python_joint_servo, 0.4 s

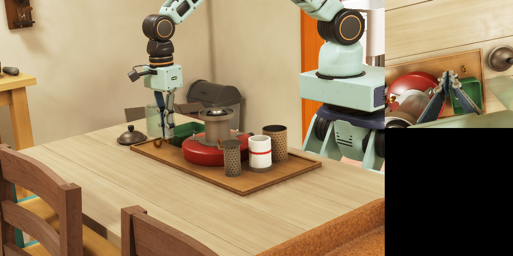R joints 19 45 10 81 -8 55 -10, 600 -122 66, 0 1 -100, 7 -100 -1, 3. Torso joints 348. Base. Camera 1494 1187 547, -57 -77 -29, -79 61 -7
arm.servo_j([0.331, 0.779, 0.182, 1.406, -0.145, 0.968, -0.183])
arm.gripper.move(0.003)
torso.move(0.348)
base.move(0.000, 0.000, 0.000)

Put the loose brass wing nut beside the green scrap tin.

arm.servo_j([0.314, 0.816, 0.157, 1.418, -0.134, 0.916, -0.102])
arm.gripper.move(0.000)
